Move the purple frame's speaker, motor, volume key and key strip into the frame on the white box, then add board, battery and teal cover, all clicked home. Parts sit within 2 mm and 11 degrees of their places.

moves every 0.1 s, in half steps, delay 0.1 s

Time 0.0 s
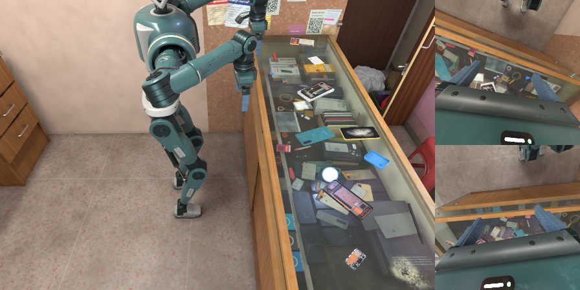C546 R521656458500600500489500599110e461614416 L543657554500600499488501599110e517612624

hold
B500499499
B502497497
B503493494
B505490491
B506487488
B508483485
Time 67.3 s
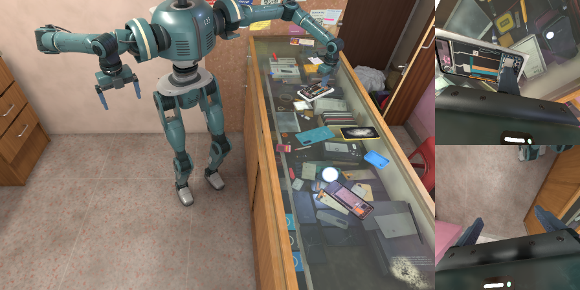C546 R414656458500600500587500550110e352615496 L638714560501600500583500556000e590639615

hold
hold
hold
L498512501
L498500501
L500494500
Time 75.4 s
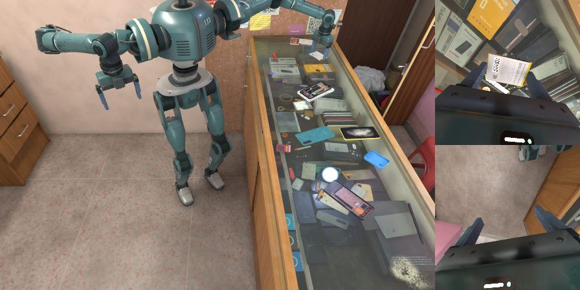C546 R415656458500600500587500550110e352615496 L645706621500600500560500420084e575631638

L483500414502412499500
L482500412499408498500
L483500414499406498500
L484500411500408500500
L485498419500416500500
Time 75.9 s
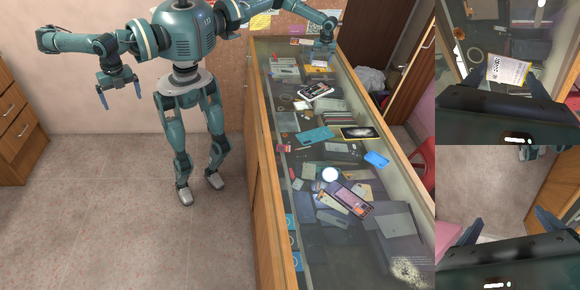C546 R415656458500600500587500550110e352615496 L641706598500600500600500491084e579632634

L485500428500424500500
L488500440500436500500
L491500454500450500500
L494498466499462498500
L494500476499474498500
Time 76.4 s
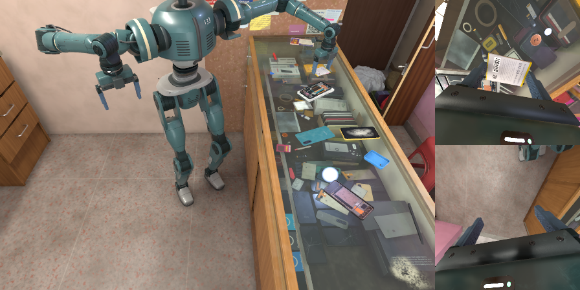C546 R415656458500600500587500550110e352615496 L638706581500600500588500548084e583634629

L497500488500488500500
hold
hold
hold
L500498500500498500500
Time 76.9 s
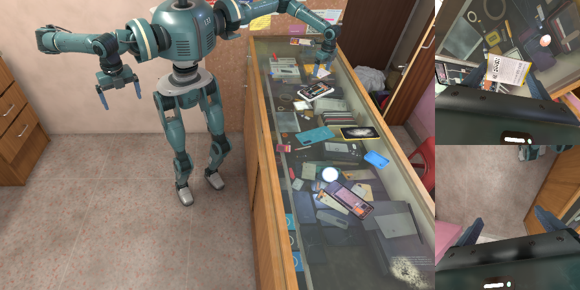C546 R415656458500600500587500550110e352615496 L638706579500600500584500555084e583634628

hold
hold
L500500500
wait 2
L496502491
L490502481
L482504467
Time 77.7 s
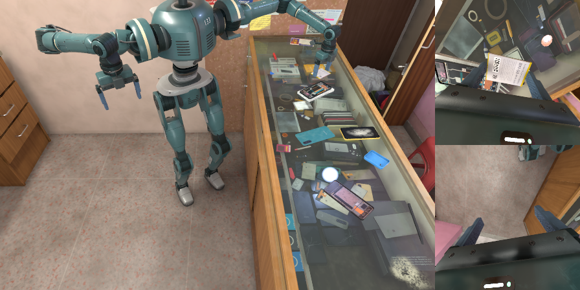C546 R415656458500600500587500550110e352615496 L637706577500600500583500556084e584634627

L476506454
L471508441500502500500
L466508434
L464508430
L466508434498500501500
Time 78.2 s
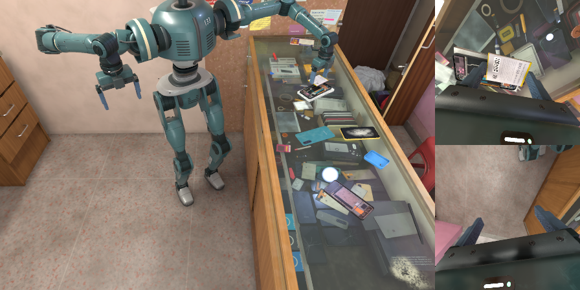C546 R415656458500600500587500550110e352615496 L629708561500600500583500555084e587636621

L471512447
L478516459
L488518477
L496516491
L499512498
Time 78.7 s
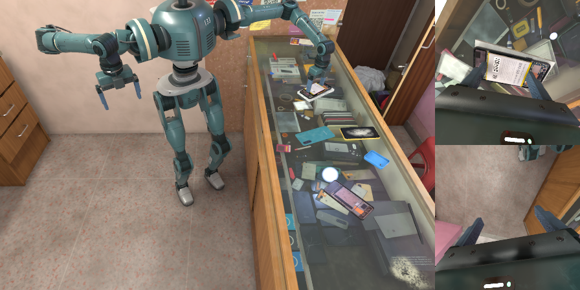C546 R415656458500600500587500550110e352615496 L624713552499600499583501555084e590638616

L500508500500500500510
L500504500500500500506
hold
hold
L501500502
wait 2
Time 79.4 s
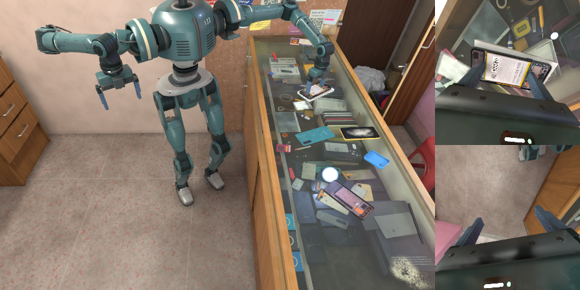C546 R415656458500600500587500550110e352615496 L624713552499600499583501555090e590638616

hold
L500498500502500499500
L500494500
L499492498
L500492500500500500460
L502494499500500500460
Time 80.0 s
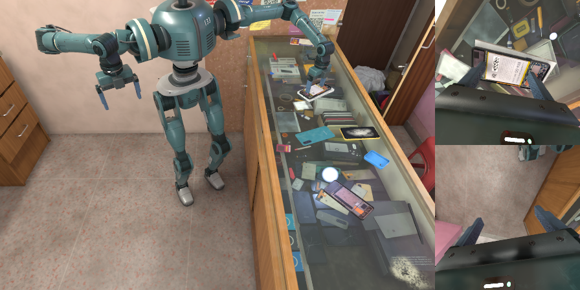C546 R415656458500600500587500550110e352615496 L624712552500600500583500555090e590638616

L503496497500500500460
L502500495500500500460
L501504497500500500468
hold
L500504500
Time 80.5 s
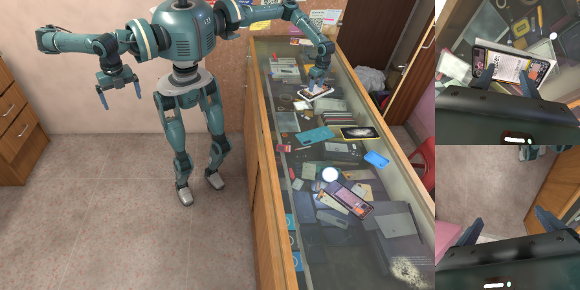C546 R415656458500600500587500550110e352615496 L624712551500600500583500555045e590639615

L500506500
L500508500
L498510501
L498514501
L498520501
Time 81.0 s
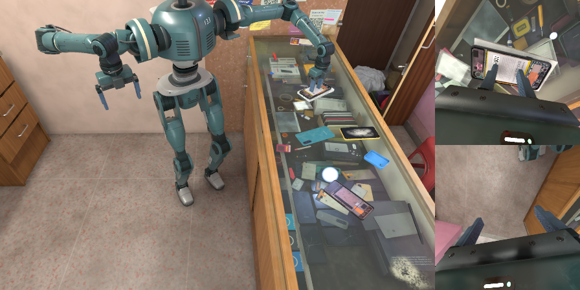C546 R414656458500600500587500550110e352615496 L624713551500600499583500555040e590639615

L499524503
hold
L499526503
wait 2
L499512503
L499502503
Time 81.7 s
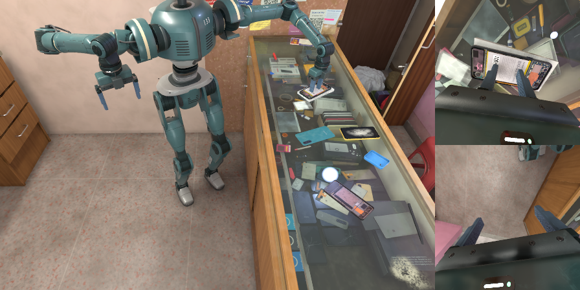C546 R414657458500600500587500550110e352615496 L624713551500600499583500555040e590639615

L499494503
L500488500
L500480496500502500500
L498474490500506500540
L491476469500522500540
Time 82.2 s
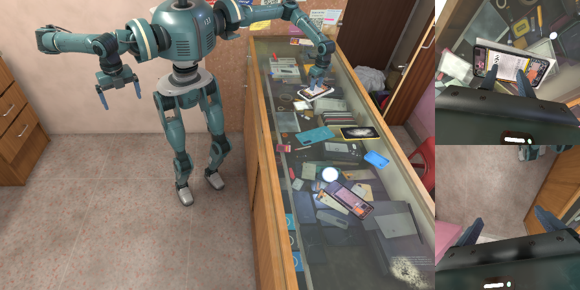C546 R415656458500600500587500550110e352615496 L624709550500600500584500553040e590638615

L485482443500538500540e515500463
L478492416500556500540e520504439
L474496398500568500532e521506422
L472500388500576500500e519514405
L471500384500578500500e513514401
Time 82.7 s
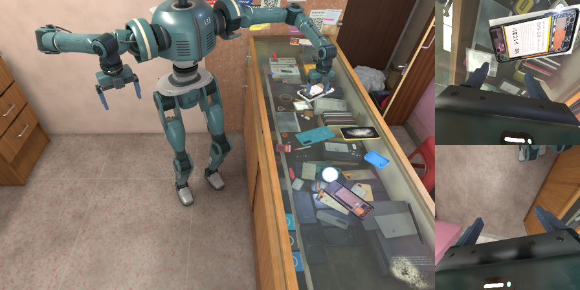C546 R415656458500600500587500550110e352615496 L618707528500600500600500503085e595640598

L467502381500580500500e506514396
L469500381500580500500e498510392
L469498381500580500500
L471498384500578500500
L473500394498572501500
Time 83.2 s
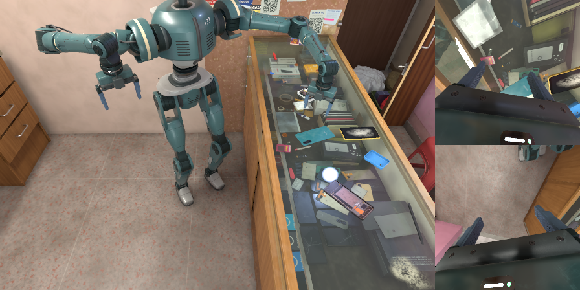C546 R415656458500600500587500550110e352615496 L610707496500600501576501435090e593643568

L476500408498564501500
L482500425500552500500
L485500439499542498500
L489500455499530498500
L491500469500520500500
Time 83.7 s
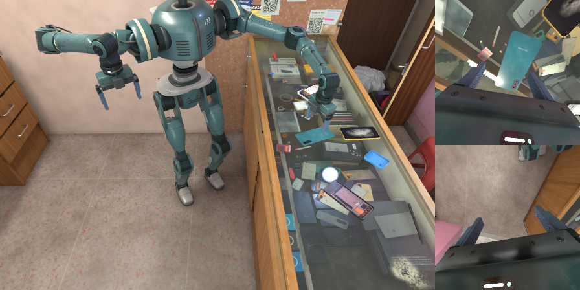C546 R415656458500600500587500550110e352615496 L605707477500600501539500408090e586644549

L496500484498510501500
hold
hold
L500500500500500500500
hold
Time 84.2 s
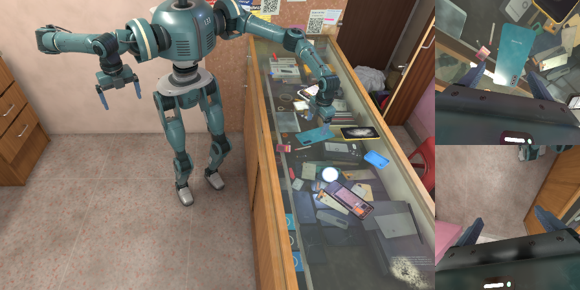C546 R415656458500600500587500550110e352615496 L604707475500600500535500406090e585645547

hold
hold
L504510498
L505524496500502500500
L505540491
L507548491
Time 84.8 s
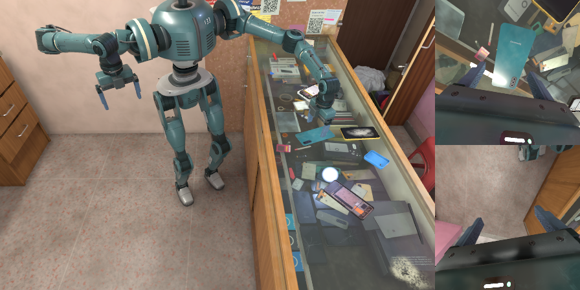C546 R415656458500600500587500550110e352615496 L605711474500600500534500406090e583647545

L506540493
L502528499
L500514500
L500508500
hold
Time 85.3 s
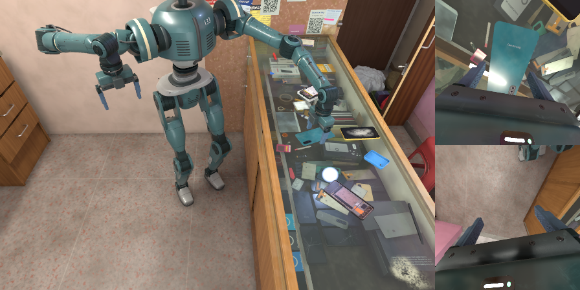C546 R415656458500600500587500550110e352615496 L606718473500600500534500406090e581650542

L500502500
hold
hold
L500502500500500500480
hold
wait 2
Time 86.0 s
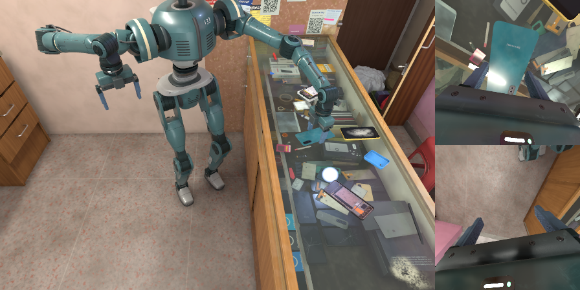C546 R415656458500600500587500550110e352615496 L606718473500600499534499406075e581650543

hold
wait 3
L501496502
L500486500e503486501
L499470498
L500456500
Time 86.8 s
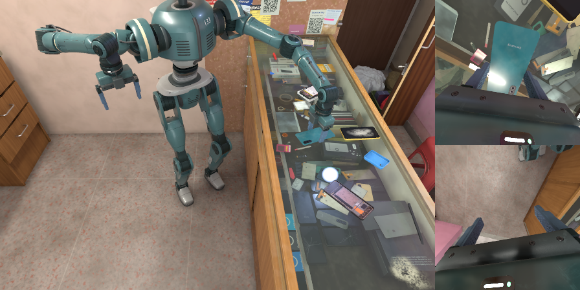C546 R415656458500600500587500550110e352615496 L606716473500600500534500406074e582648543

L500452500
L500460500
L500474500
L500490500
hold
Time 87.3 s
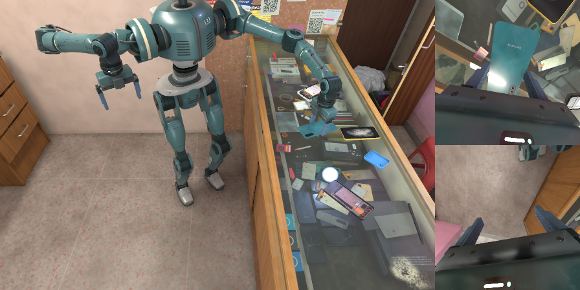C546 R415656458500600500587500550110e352615496 L606707473500600500534500406074e583644544

hold
L503500503500492500500
L507500510500480500500
L510500519500466500500
L513500525500452500500
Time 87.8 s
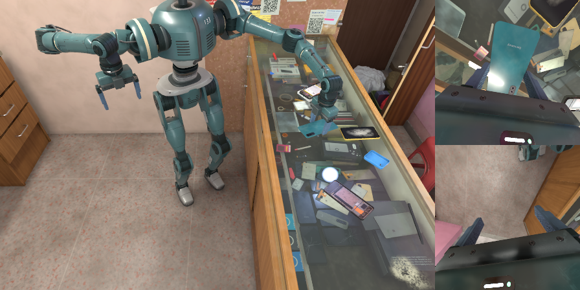C546 R415656458500600500587500550110e352615496 L607706474500600500543500410074e584644546

L518498533500436500500e520492531
L521498539500426500500
L522498543500418500500
L525500544502414499500
L526500546502410499500
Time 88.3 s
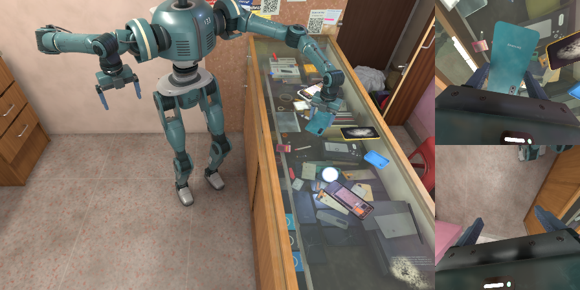C546 R415656458500600500587500550110e352615496 L612706484500600500589500455074e589644556

L524500546499410498500
L524500546499412498500e516494543
L526500546500412500500
L525498544500412500500
L523500545500410500500
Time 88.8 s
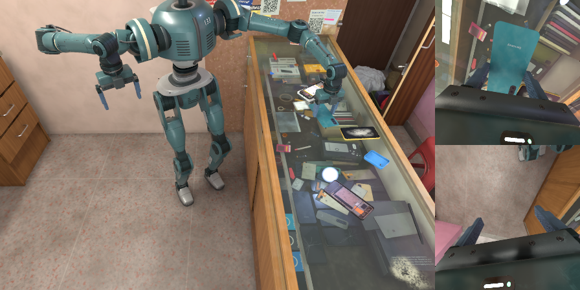C546 R415656458500600500587500550110e352615496 L619706496500600500594500535074e593643568

L526500546500410500500
L526498546500412500500e506494541
L525498544499412498500e508492534
L523498545499412498500e507492536
L523500545500412500500
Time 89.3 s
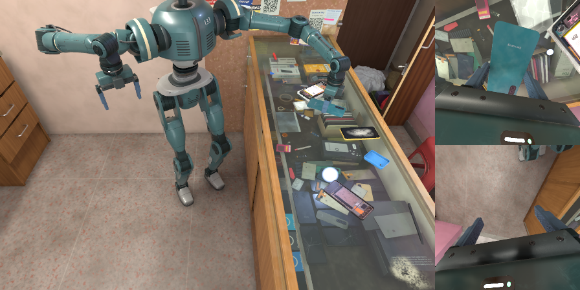C546 R415656458500600500587500550110e352615496 L626706509500600500537500593074e595642578

L525498544500414500500
L523500540502422499500
L519500535501430497500
L516498528499442498500
L512498523500454500500
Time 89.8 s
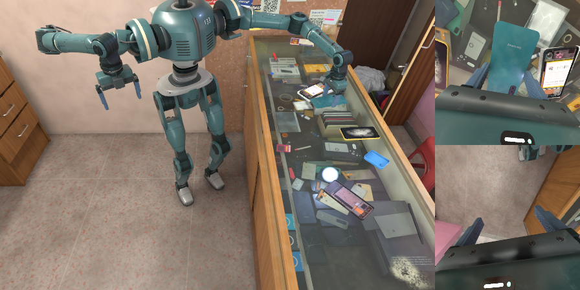C546 R415656458500600500587500550110e352615496 L631706519500600500466500594074e595642586

L510500518500466500500
L507500510500478500500
L502500506500488500500
L502500504
hold
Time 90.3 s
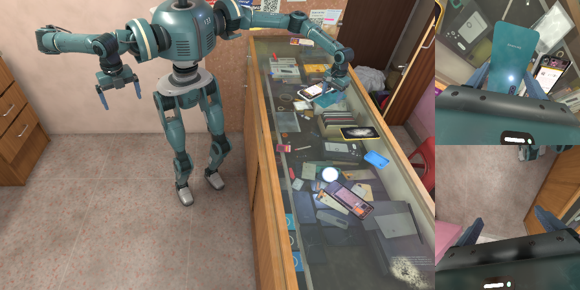C546 R415656458500600500587500550110e352615496 L633705523500600500445500583074e595642587

hold
hold
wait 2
L497502512
L492504527
L486506549
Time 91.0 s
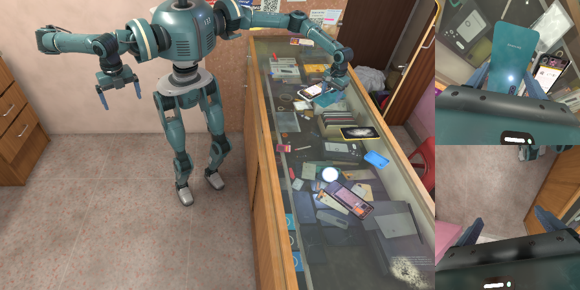C546 R415656458500600500587500550110e352615496 L633706526500600500445500584074e595642591

L481506569
L477510584
L476510586
L478512577
L481514562
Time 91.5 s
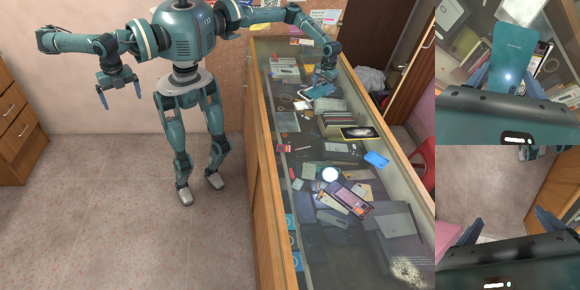C546 R415656458500600500587500550110e352615496 L627708546501600500445501584074e591639611

L488520540
L494522518
L498516505
L500508500500500500510
L500504500500500500508
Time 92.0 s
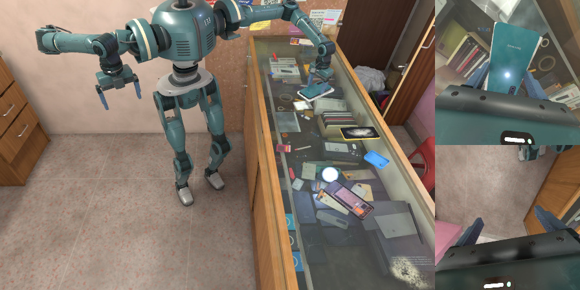C546 R415656458500600500587500550110e352615496 L625713551500600500445500584077e590639615

hold
hold
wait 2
L500496500
L500492500
L502492499
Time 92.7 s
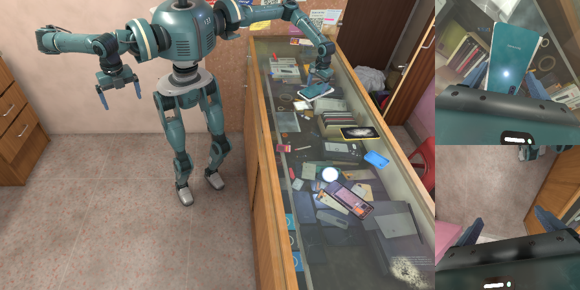C546 R415656458500600500587500550110e352615496 L625712551500600500445500584083e590639615

L502492499
hold
hold
L498500501500500500460
L498500501500500500460
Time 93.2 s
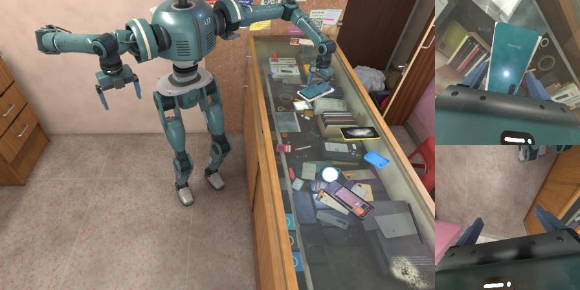C546 R415656458500600500587500550110e352615496 L625711551500600500445500584080e590638616

L499500498500500500460
L499500498500500500465
hold
hold
hold
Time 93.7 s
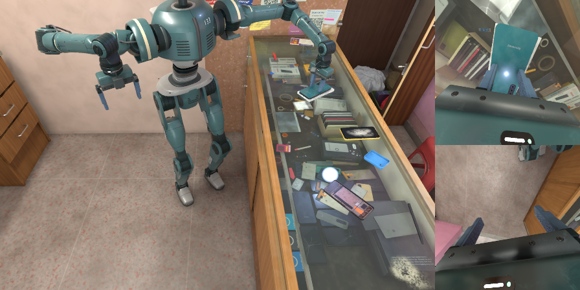C546 R415656458500600500587500550110e352615496 L625711551500600500445500584036e590638615

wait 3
L501502502
L501504502
L500506500
L499506498
L500506500
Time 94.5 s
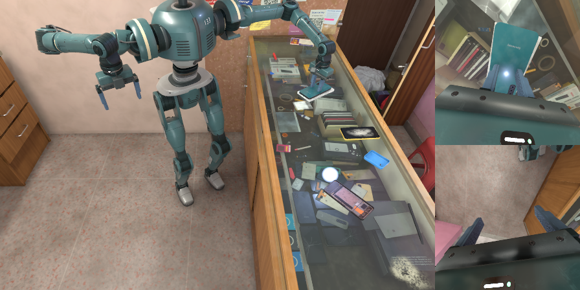C546 R415656458500600500587500550110e352615496 L625712551500600500445500584036e590639615

L500508500
L500512500
L500516500
L500522500
L500526500
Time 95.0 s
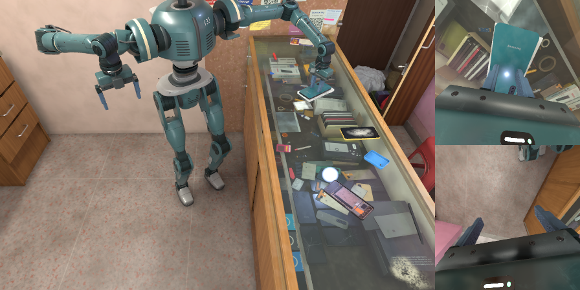C546 R414656458500600500587500550110e352615496 L625713551501600499445501583036e590639615

L501530502
L501530502
hold
hold
L501514502
L501500502
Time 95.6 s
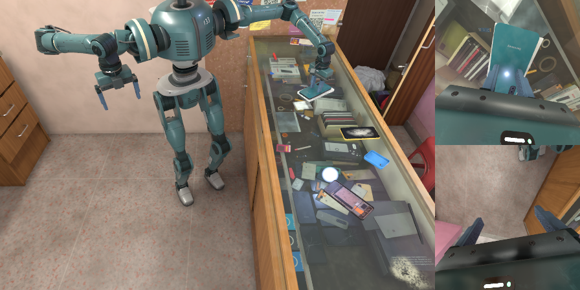C546 R414657458500600500587500550110e352615496 L625713551501600499445501583036e590639615

L501494502
L500488500
L499478498
L500468500500500500540
L500450500500500500540
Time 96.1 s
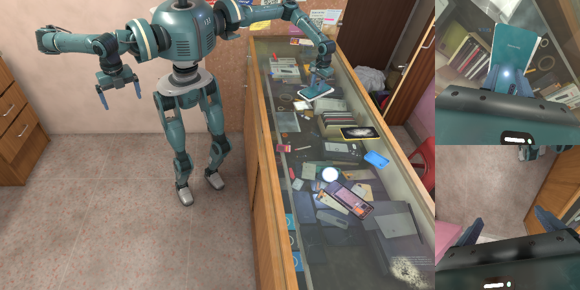C546 R415656458500600500587500550110e352615496 L625709551500600500445500584036e590638616

L497430499500500500540
L481414501500500500540
L462406503501500502540
L442418507501500502536
L430440508
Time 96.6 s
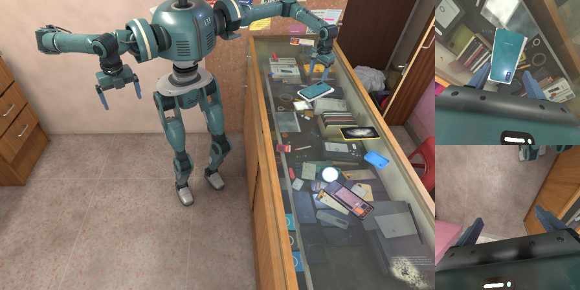C546 R415656458500600500587500550110e352615496 L620688552500600500445500584078e587635621

L430460508
L440472506
L454482504
L470488502
L486494502
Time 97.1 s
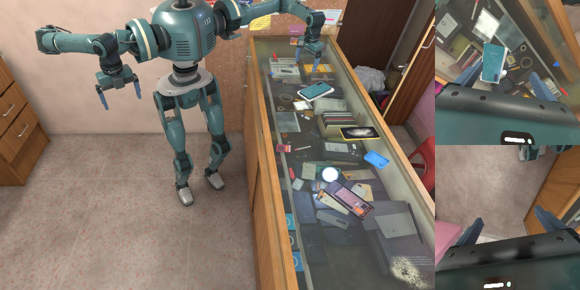C546 R415656458500600500587500550110e352615496 L604679554500600500445500584101e585634626

hold
hold
hold
hold
hold
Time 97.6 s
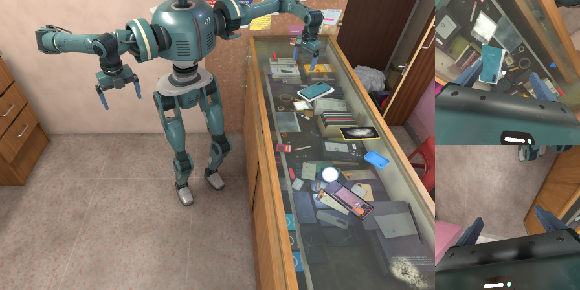C546 R415656458500600500587500550110e352615496 L603679554500600500445500584101e585633626

hold
hold
hold
hold
hold
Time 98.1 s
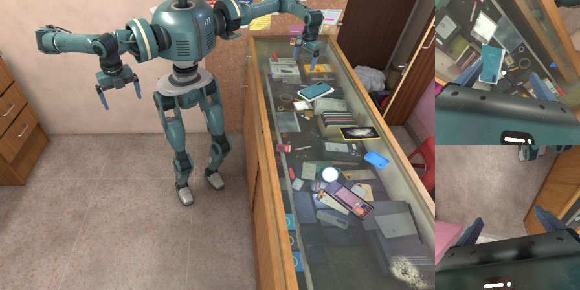C546 R415656458500600500587500550110e352615496 L603679554500600500445500584101e585633626

done
